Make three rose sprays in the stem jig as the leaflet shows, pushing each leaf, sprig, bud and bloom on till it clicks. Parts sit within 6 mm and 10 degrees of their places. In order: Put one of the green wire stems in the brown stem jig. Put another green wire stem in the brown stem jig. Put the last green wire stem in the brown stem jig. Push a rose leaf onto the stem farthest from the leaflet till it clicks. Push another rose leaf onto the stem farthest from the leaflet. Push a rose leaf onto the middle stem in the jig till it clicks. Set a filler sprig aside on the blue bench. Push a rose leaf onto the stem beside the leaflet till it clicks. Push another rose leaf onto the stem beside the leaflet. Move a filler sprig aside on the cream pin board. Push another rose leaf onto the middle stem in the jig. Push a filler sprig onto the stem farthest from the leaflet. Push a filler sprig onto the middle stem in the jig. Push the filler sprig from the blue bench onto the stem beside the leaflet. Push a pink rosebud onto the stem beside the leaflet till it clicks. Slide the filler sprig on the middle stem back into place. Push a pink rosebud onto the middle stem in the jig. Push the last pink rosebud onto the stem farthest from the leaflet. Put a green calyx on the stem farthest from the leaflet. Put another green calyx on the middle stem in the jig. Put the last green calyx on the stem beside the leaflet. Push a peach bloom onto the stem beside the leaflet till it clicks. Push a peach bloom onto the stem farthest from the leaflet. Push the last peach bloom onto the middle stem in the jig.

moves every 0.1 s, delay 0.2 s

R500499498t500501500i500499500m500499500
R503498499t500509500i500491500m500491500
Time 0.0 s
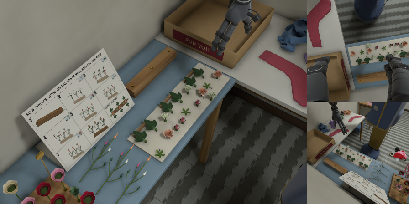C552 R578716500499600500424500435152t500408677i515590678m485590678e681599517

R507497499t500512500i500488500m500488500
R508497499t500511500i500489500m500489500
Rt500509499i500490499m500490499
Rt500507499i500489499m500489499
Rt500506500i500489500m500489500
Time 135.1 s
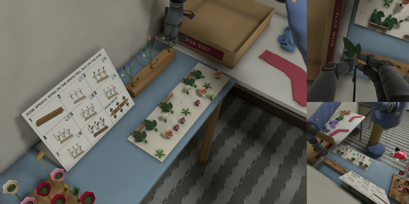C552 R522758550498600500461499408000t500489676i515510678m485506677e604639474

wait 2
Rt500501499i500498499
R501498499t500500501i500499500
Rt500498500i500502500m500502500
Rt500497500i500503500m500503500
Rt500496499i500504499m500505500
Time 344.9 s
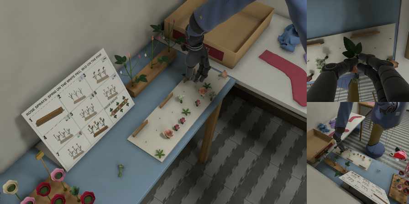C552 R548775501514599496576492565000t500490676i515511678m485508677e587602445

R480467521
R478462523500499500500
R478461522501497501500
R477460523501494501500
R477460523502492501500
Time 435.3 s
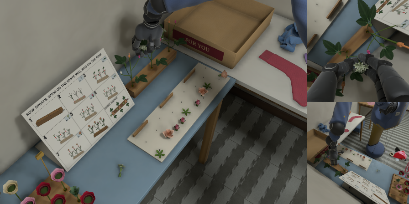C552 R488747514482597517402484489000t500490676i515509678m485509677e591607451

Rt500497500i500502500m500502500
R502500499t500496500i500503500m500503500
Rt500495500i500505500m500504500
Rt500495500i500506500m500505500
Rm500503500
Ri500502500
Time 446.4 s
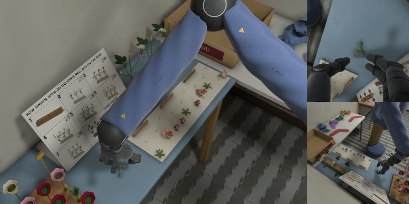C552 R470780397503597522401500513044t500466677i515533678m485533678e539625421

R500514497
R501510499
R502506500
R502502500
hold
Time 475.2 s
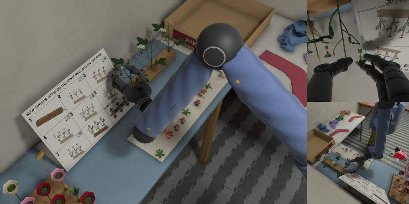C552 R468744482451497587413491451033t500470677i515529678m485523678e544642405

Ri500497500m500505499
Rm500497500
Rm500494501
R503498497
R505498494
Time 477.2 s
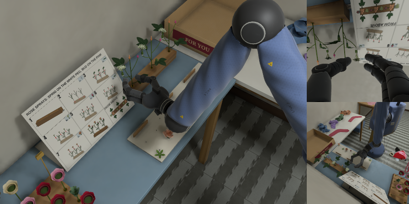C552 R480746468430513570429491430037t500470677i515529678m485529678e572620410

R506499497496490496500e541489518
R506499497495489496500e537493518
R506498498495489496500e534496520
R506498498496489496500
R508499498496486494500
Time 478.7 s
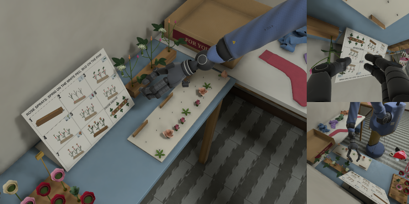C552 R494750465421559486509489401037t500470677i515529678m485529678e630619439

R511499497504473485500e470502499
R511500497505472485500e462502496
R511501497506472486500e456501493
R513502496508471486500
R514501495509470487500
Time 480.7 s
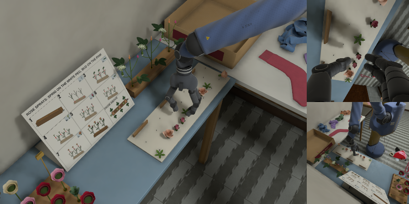C552 R530773455502597474595490470037t500470677i515529678m485529678e616619436

hold
hold
hold
R500501497t500503500i500497500m500497500e499507508
R500504493t500503499i500499500m500499500e502511513
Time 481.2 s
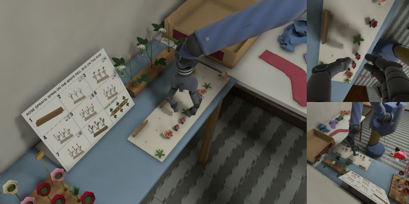C552 R531773455503597474595489470037t500470677i515529678m485529678e615619436

R499510490t500502500i500498500m500498500e503517520
R499514489t500502500e504522525
R499517491t500504499i500497499m500497499e503524526
R501517494t500501500i500500501m500499500e498520520
R501512497t500499500i500500501
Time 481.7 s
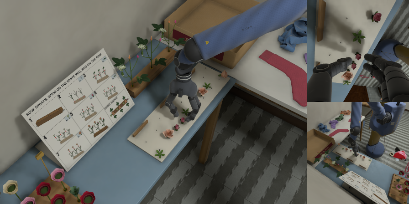C552 R530780450503597474595489470029t500474676i515526677m485526677e618626445

R502506498t500498501
R502502499
hold
hold
hold
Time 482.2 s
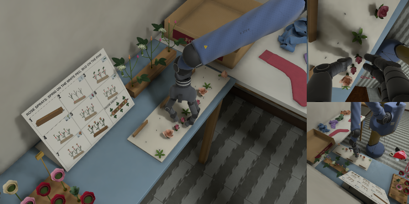C552 R530784450503597474595489471031t500473677i515527678m485526678e617629447

hold
Rt500505500i500494500m500496501
hold
R500498499t500505500i500494500m500495500
Rt500505500i500494500m500494500
Rt500505500i500494500m500494500
Rt500505500i500494500m500494500
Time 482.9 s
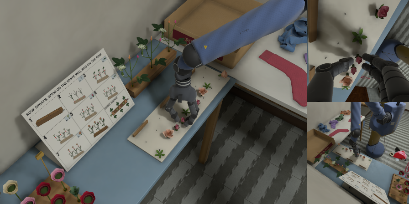C552 R530784450503597474595489471020t500478677i515520678m485521678e617629447

Rt500505500i500494500m500494500
Rt500505500i500499500m500494500
Rt500500499i500499499m500494500
R501499500t500499500m500494500
Rt500502499i500496498m500499499
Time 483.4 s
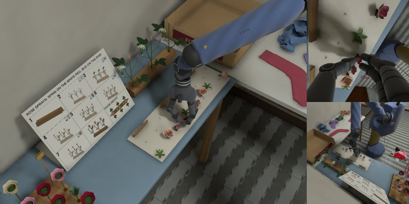C552 R530784450503597474595489470008t500483677i515517679m485511679e617629447

Rt500506499i500495499m500499499
Ri500496499
Rt500504499
Ri500495498
Rt500502499
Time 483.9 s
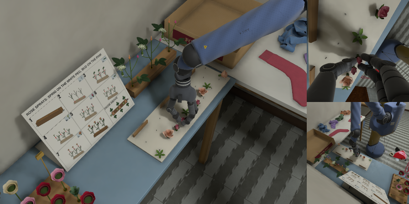C552 R530784450503597474595489470005t500486677i515517679m485510678e617629447

hold
hold
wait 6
R501497499
R501496499
R501494500
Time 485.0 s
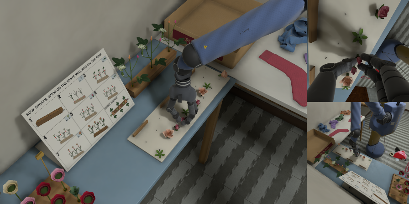C552 R530784450503597474595489470005t500486676i515516679m485510678e617629447

R501491500
R501488500
R501485499
R501485499
R501488499e504503504
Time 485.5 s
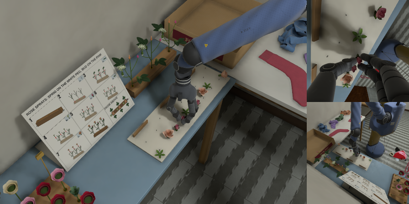C552 R530779450503597474595489470005t500486676i515516679m485510678e619627445

R501492500e504507508
hold
hold
hold
hold
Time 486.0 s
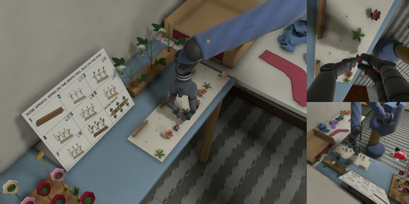C552 R530776450503597474595489471005t500486676i515516679m485510678e621627446

R501498499
hold
hold
R497493504500502500500
R492486510500505500500
R484477519501509500500
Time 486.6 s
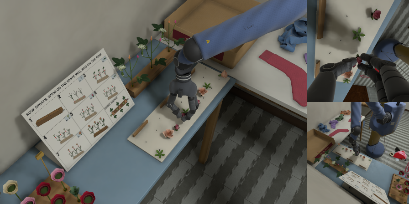C552 R529775450503597474595489470005t500486676i515516679m485510678e621627446

R478470526501512500500
R474467529501513500500
R474468530501513500500
R473470531501513500500
R471470533501514500500
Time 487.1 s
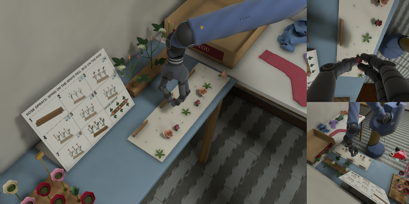C552 R517761463498597475586489451005t500486676i515516679m485510678e619627446

R471472532501514499500
R471473533501514499500
R470473533501513500500
R470474534502513500500
R470474534502514500500
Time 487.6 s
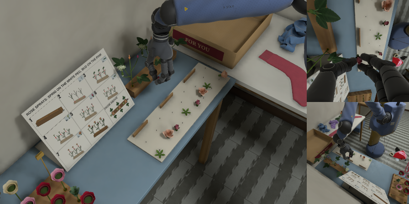C552 R500747481494597477571488431005t500486676i515516679m485510678e608630445

R471474533502514500500
R471473533501514500500
R472474532501513500500
R478479525501511500500
R486485516501507500500
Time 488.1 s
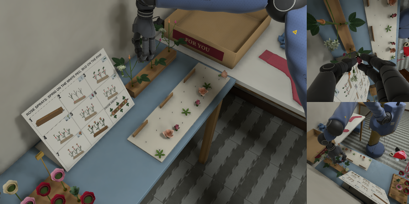C552 R483734499490598481552489415005t500486676i515516679m485510678e590635442

R495491507501503501500
R500495502501501501500
R502498499
hold
hold
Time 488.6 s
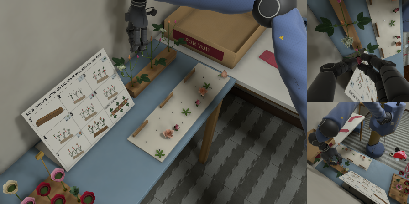C552 R479730504488598482546489412005t500486676i515516679m485510678e585636441

hold
hold
hold
R504499501501500501500
R506500502501500502500
R507502503
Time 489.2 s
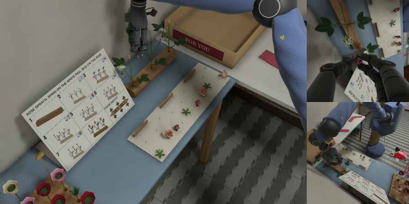C552 R480731504488598483546490412005t500486676i515516679m485510678e586636442

R506502502500500502500
R504503501
R502503500
R501504499
R501504499
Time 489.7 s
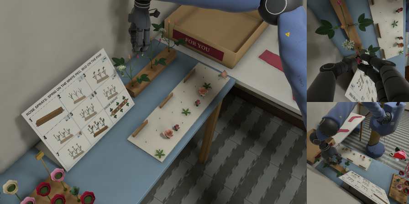C552 R481733505485597483546492412005t500486676i515516679m485510678e590637444

R502503499
R503503500
R503503502498500500500
R503502504497500501500
R503502506497500501500
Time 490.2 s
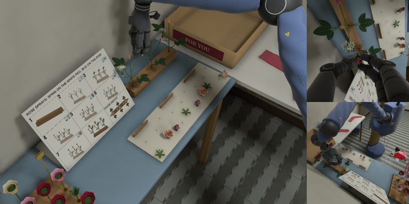C552 R482736505486597482546491412005t500486676i515516679m485510678e590638446

R503500506497500501500
R503499504497500501500
R502499503498500501500
hold
hold
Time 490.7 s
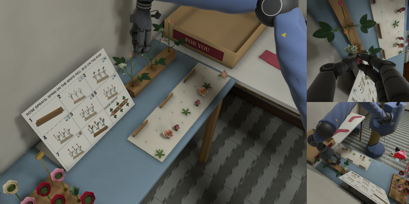C552 R482737508484596477547487413005t500486676i515516679m485510678e590642449

hold
hold
hold
R502500499t500503499i500494498m500498499
R502501499t500504499
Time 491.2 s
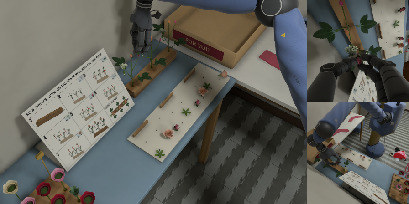C552 R482737509484596477547487413005t500486676i515516679m485510678e590642449

R503501500498500502500i500493498
R503500500497500504500
R502500501497500500500
R499499500498500496500m500499500
R497499497502500494500
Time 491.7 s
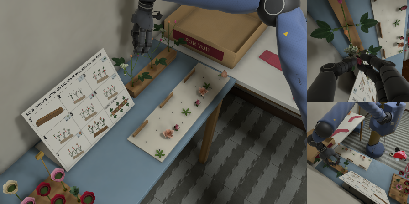C552 R483738509482595474547485413002t500487676i515515679m485508677e591644451

R499499496505500496500
R502498496506500500500
R504499498505500504500
R504499499501500504500
R502499501497500502500
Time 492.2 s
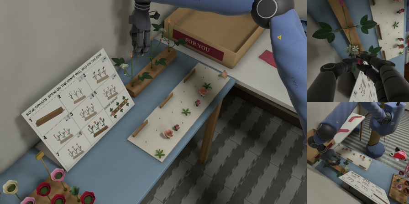C552 R482738508484597480546490412002t500487676i515515679m485507677e590641448

hold
R500499499498500500500
hold
hold
hold
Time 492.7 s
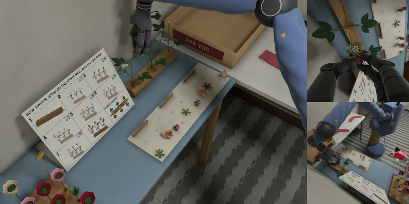C552 R482738508484596477546486413002t500487676i515515678m485507677e590643449

hold
R501497499
R501496499
R502495499
R502495499
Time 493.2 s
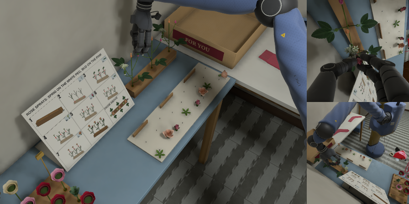C552 R482738508484596476546486413002t500487676i515515679m485507677e590642449

hold
hold
hold
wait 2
R501501499
R502503499
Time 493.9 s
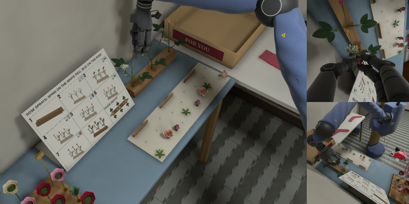C552 R482737508484596476546486413002t500487676i515515679m485507677e590642449

R502503500499500502500
R503501501497500503500
R501501501495500499500
R499501501495500494500
R497502498501500492500e465503484
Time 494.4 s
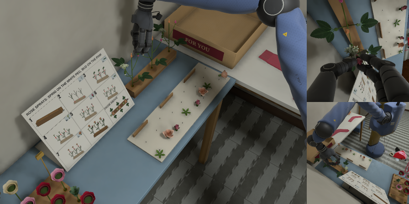C552 R482738509483595473547483413002t500487676i515515679m485507677e590644451

R498501496508499494500
R503498494511499500500t500504499
R506497495509500507500t500502499i500498499e528488505
R507497499503500511500i500498499e539499519
R506498501496500511500t500502499m500499500
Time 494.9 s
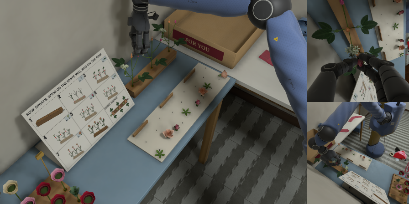C552 R482739508487598483546491412000t500489676i515511677m485508677e589638445

R502500503491500506500i500498500
R500500504489500500500t500501500
R498499500496500496500
R498498496504500494500t500502500
R500495495505500496500i500498499
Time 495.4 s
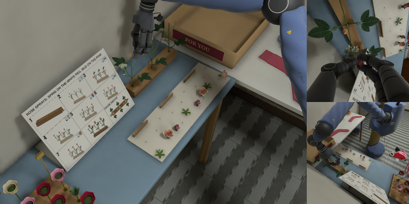C552 R482740509481595473547485413000t500489676i515510677m485507677e594643452

Rt500501500i500499500
hold
hold
hold
hold
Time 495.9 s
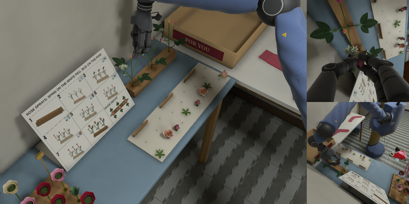C552 R482739509484596476546486412000t500490676i515510678m485507677e591641448

hold
Rt500501500
Rm500499500
Ri500499500
hold
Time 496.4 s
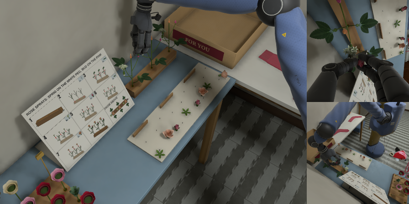C552 R482739508484596477546486412000t500490676i515509678m485507677e591641448

R502496499t500502499i500498499m500498500
R502495499
R502495499
R501496499
hold
